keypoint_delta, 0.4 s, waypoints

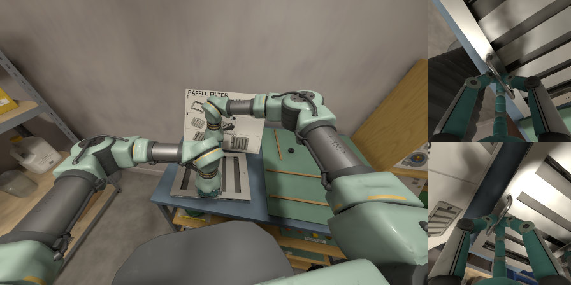R -1 509 485, 0 100 3, -8 3 -100, 2, tips 0 -13 146, 4 5 145, -7 5 143. L -19 520 268, 0 100 4, 8 -4 100, 0, tips 0 10 144, 5 0 145, -5 0 145. Base. Camera 1431, 0 69 73, 100 0 0

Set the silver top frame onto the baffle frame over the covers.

R500507500501501511500501491t500521488i478485481m519488486 L500507500502500519499501482t500484490i476511481m525511481 B500500500
